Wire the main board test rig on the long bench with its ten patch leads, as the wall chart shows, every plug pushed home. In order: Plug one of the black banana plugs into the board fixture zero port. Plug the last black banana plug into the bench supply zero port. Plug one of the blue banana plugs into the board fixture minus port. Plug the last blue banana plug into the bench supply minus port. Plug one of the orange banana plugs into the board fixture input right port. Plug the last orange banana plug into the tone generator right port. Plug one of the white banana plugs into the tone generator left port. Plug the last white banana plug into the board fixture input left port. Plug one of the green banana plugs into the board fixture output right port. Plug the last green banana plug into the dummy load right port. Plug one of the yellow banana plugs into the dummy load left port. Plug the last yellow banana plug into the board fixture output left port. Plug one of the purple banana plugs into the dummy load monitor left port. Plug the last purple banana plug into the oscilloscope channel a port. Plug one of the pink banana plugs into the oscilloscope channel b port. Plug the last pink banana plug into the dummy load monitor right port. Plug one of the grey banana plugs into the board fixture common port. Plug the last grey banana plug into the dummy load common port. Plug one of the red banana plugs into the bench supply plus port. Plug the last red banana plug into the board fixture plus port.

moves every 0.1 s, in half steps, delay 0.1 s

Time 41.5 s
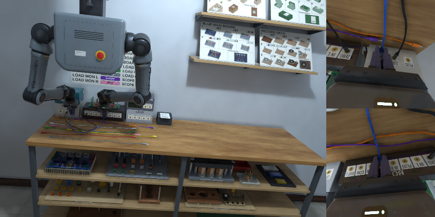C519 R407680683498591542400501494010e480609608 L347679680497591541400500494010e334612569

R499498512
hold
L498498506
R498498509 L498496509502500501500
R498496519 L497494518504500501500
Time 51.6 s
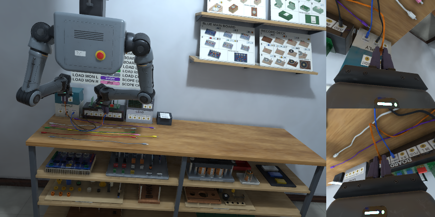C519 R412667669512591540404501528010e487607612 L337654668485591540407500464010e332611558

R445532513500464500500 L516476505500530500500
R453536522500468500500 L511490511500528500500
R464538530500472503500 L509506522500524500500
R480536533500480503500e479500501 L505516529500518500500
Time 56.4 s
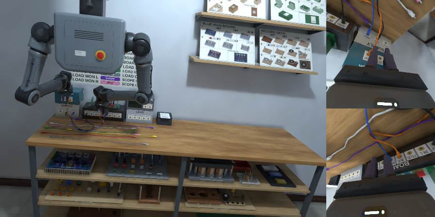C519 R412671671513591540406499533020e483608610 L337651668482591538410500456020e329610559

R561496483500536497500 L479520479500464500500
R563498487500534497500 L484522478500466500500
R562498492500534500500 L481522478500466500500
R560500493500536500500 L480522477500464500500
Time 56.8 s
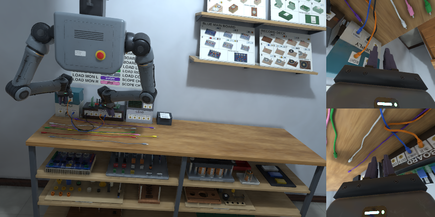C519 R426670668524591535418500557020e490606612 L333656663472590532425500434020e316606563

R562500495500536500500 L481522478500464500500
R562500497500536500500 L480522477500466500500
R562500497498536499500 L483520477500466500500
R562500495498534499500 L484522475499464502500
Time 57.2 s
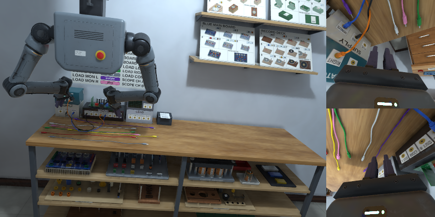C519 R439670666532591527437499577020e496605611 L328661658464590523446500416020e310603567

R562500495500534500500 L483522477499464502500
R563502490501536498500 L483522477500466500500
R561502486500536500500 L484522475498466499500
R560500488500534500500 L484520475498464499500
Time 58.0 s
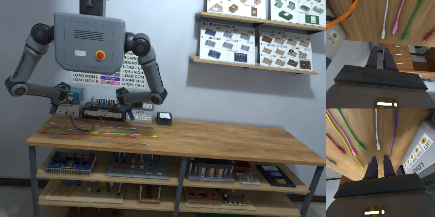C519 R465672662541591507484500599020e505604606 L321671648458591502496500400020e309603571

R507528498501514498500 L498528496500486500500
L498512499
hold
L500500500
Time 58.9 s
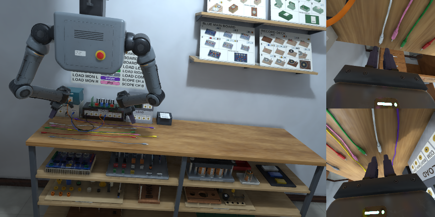C519 R467678661542591504492500600020e501607602 L321678647458591498504500400020e316606571

R498540499 L502540501
R500536500 L502534501e519508495
R500528500 L499526502e512504497
R499518502 L500518500e511504499
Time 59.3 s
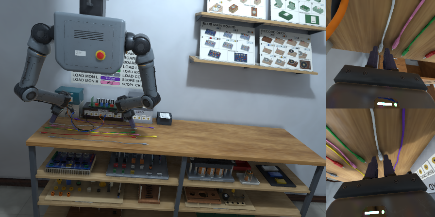C519 R467687661542591503492500600020e494610598 L321687647458591498504500400020e322609570

R500512500 L502512501e510504500
Le506502499
hold
R501502498499500502480 L500502500500500500480
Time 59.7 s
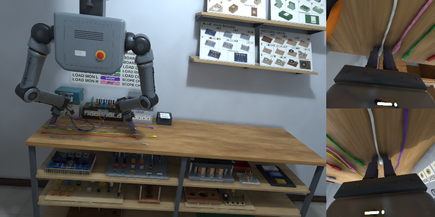C519 R467689661542591504492500600020e492610597 L321689647458591498504500400020e324609570

hold
hold
hold
R500502497
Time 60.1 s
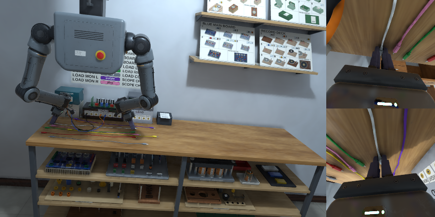C519 R467689661542591503492500600011e491611596 L321689648458591498504500400010e324610570

hold
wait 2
R498480499500496500500 L502482497500504500500
R493458500500490500500 L504460498500510500500
R482444504500480500500 L508448506500520500500
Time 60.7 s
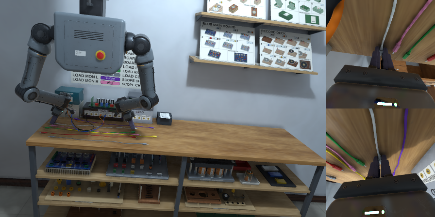C519 R466688661542591504491500600010e493610597 L321688647458591499503500400010e323609570

R468442506498472499500 L510448510500528500500
R452448506498468499500 L507458513500534500500
R437454507500466500500 L503470515500536500500
R431456508500464500500 L504474518500536500500
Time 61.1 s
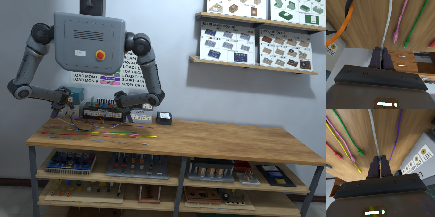C519 R460676662541591512472500596010e501606605 L323677649458590508483500401010e314605568

R433458509500464500500 L504474518500536500500
R431462508499464502500 L504474518500536500500
R427468507499464502500 L504474518500534500500
R422474506500464500500 L504474518500534500500
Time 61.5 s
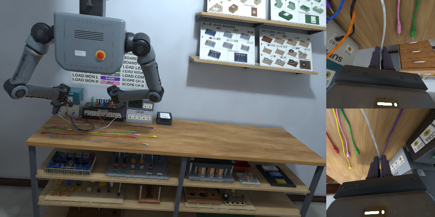C519 R445666664536591523447500585010e500603613 L324671653462590519457500410010e312604563

R424480507500464500500 L505472519500536500500
R421486505500464500500 L505472519500536500500
R420494502500466500500 L505472519500536500500
R419502504500464500500 L505470519500536500500
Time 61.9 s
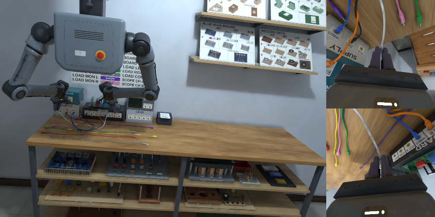C519 R427662666528591531425500567010e493603617 L325665657468591528434500425010e315605558

R420506506499464502500 L505470519500536500500
R420512506499464502500 L505470519500536500500
R421518508502464501500 L507470518500534500500
R423524509502464501500 L507472518500534500500
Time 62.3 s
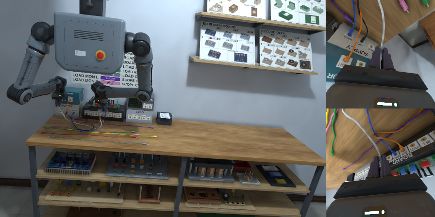C519 R409663667519591537410501544010e482605617 L326659662477591535416500446010e325608553

R423528509499464502500 L507472518500536500500
R424530510499464502500 L507472518500536500500
R427532512502466501500 L504476518500534500500
R437536520502468501500 L503488522500532500500
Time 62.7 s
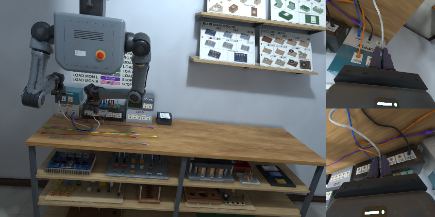C519 R392669669508591541402500518010e470607613 L328652665487591540404499471010e343612554

R448538528502470501500 L504502531500528500500
R470538532499478502500 L503516535500520500500
R488532531499488502500 L500524533500512500500
R498518519 L498518519500506500500
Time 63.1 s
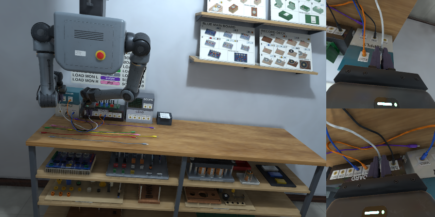C519 R381677675499591542400500496010e460607612 L329652672496591542400500491010e355614563

R502506507
hold
R503500500500500500500
hold
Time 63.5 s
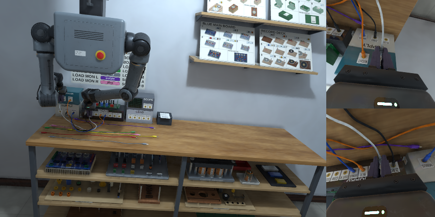C519 R381680677497591542400500494010e459606612 L328655674497591542400500494010e354614566

R499500502 L500498503
R499500512 L500498510
R499498522 L498498519
R499496522 L499498522
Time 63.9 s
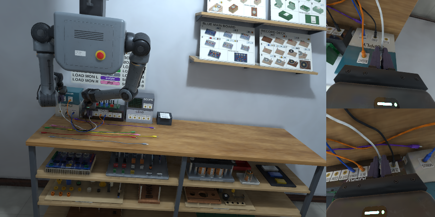C519 R381680678497591542400500494010e458606613 L328655675497591542400500494010e354614566

R497498518 L498498519
R499500517503500500500 L499500514
R501498518 L499496517
R501496516 L499496514
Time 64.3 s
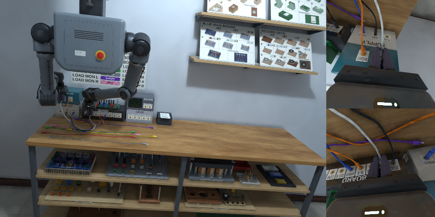C519 R380680681497591542400500494010e456605614 L328655678497591542400500494010e352614570

hold
hold
hold
R500494520503500500500 L498494519503500500500
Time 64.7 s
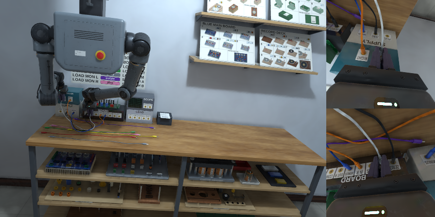C519 R380680682497591542400500494010e456605614 L328654679497591541400500494010e352614571

R498492532504500501500 L497492530506500499500
R498488542 L497488540
R497486546507500500500 L496488545507500500500
R498490532 L498490529
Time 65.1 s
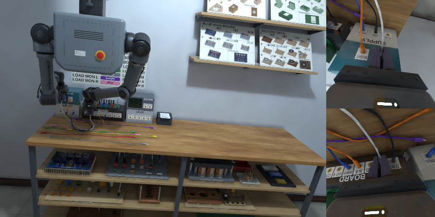C519 R380679684497591541400500493010e455604616 L328655681498591541400500494010e352614574

R498494519506502502500 L499492517507500500500
R500496507503502502500 L500496507
R500500500502500501500 L500498497504500501500
R501500498 L500498497
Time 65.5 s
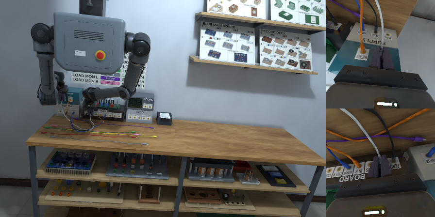C519 R380680684497591542400500494010e455604615 L328655681497591542400500494010e352614573

hold
L501498498500500500500
hold
hold
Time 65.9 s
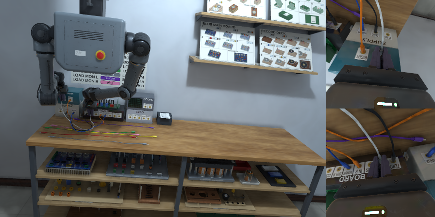C519 R380680684497591542400500493010e456605615 L328655681497591542400500494010e352614572

hold
R501500498500502500510 L500500497500500500510
hold
hold
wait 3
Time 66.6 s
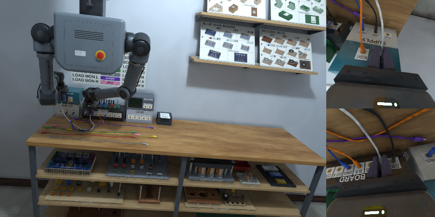C519 R380680684497591542400500494019e456605615 L328655681497591542400500494019e352614571

R500492493 L500490493
R501476478 L501476478500498500500
R507466465500508500500 L502470464500490500500
R516466457500518500500 L503470454500478500500
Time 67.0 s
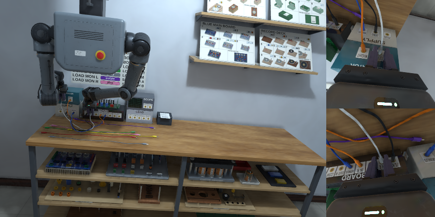C519 R381677681497590542400500494020e458605614 L328652679497590542400500493020e354614570

R530474458500524500500 L497480455500470500500
R553486467498528499500 L493500460500466500500
R567494478498528499500 L494514465500466500500
R570496481501528498500 L494520468500466500500
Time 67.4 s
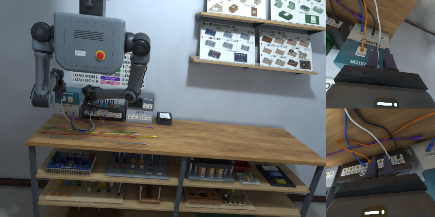C519 R388671673504591542401500511020e465607612 L327648669488590541404500473020e346613558

R570496478501528498500 L494520465500464500500
R571496479500528500500 L494520465500464500500
R570496481500528500500 L494520465498466499500
R571498479500528500500 L494520465498466499500
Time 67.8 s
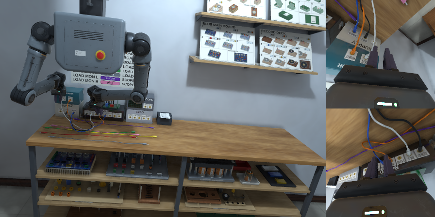C519 R403670668513591540405500532020e477608613 L326652661477590536415500448020e326608552

R571498479500528500500 L495520464500466500500
R570500478498528499500 L494520465500466500500
R570500478500528497500 L494518465500466500500
R571500479501528498500 L497518465500464500500
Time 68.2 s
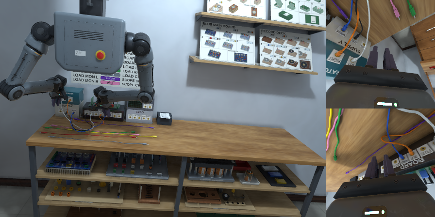C519 R419670663521591536414499551020e488606613 L325657653469591529431500427020e312602553

R570500478500528500500 L495520464500464500500
R569502475498528499500 L495520464500466500500
R569502475498528499500 L495520464500466500500
R571500476500528500500e549490485 L495518464500466500500
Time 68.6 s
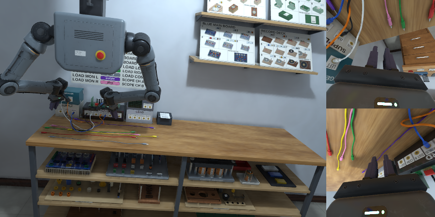C519 R434670658529591531427500569020e498604613 L324661645463591520453500411020e303598557

R570500478500528500500 L495518464498466499500
R571502476500528500500 L498520463498464499500
R569502475500528500500 L498520463499464502500
R570500478500526497500 L497518465499466502500
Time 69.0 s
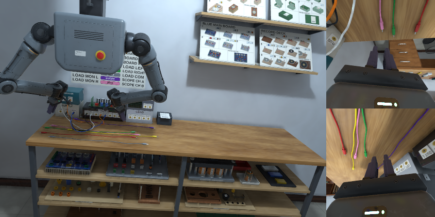C519 R450670652534591524444499583020e508601609 L323665637459591509479500402020e301597558

R564504479498526499500 L496520466500466500500
R559510479500526500500 L497526468500468500500
R543520483500522500500 L499532474500472500500
R523528493500518500500 L500534487500478500500
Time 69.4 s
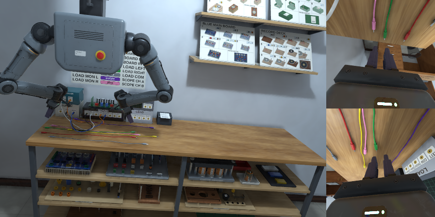C519 R464671647539591516461500592020e516599603 L322670630458591498505500400020e302598558

R507526498500510500500 L498526496500488500500
R500514500501504498500 L500512500500496500500
hold
R500498500500500500500
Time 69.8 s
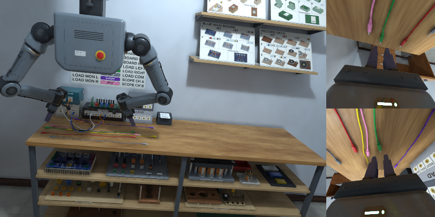C519 R467676646540591513470500595020e514601600 L322676628458591494515500401020e306600558

hold
hold
R500516500 L500516500
R499532502 L500532500
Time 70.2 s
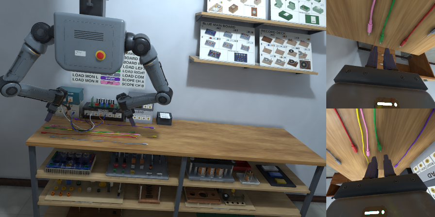C519 R467676646540591513470500595020e514601600 L322676628458591494515500401020e306600558

R498540499 L500540500
R498542499500498500500 L500540500
R500538500 L502538501
R500532500 L500532500
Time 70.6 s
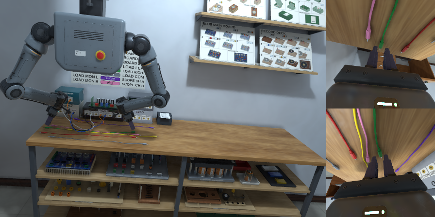C519 R467684646540591513469500595020e509606593 L322684628458591493515500401020e312603557

R500524500 L500522500
R498516499 L500516500
R498508499
hold
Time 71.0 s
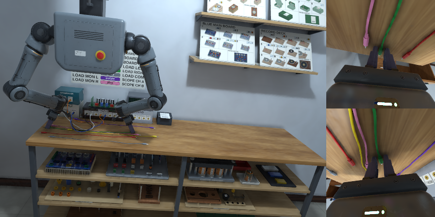C519 R467689646540591513469500595020e504608589 L322689628458591494515500401020e316605557

hold
R500502500500500500480 L500502500500500500480
hold
hold
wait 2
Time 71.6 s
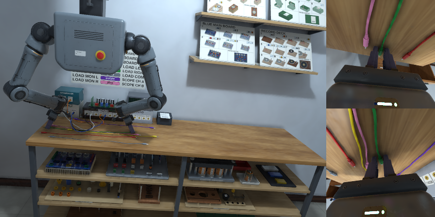C519 R467689646540591513469500595020e504608589 L322689628458590494515500401012e316605557

hold
hold
hold
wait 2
R499480502500498500500 L503480500498502499500
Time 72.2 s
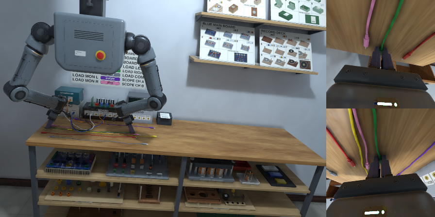C519 R467689646540591513469500595010e504608589 L322689628458591494515500401010e316605557

R495456496500494500500 L505456496500506500500
R491440478500488500500 L511440486500516500500
R491436450500482500500 L514436465500526500500
R494444422498478499500 L515444441500528500500
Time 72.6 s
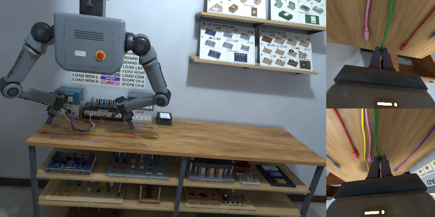C519 R465679643539591517462499593010e512604596 L324679626458591498506500400010e308601557

R496452406498476499500 L515454428498528499500
R496456404497478500500 L513456427498530499500e420424499
R499458406497478500500 L516456429500530500500e417416527
R499460413498476499500 L523458437500532500500e423416557
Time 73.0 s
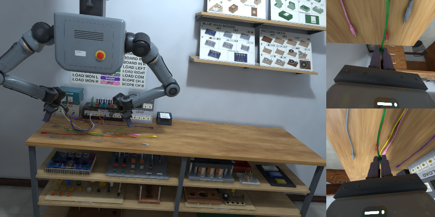C519 R464669623536591523447500585010e523591611 L327668611458591507484500401010e290586555

R501462430500474500500e499458560 L535462451498534499500e445432569
R505470471500472500500e512466527 L552472485498534499500e481474564
R508482509498472499500e528472499 L571484519498534499500
R511494541497474500500e540476478 L582496551498532499500
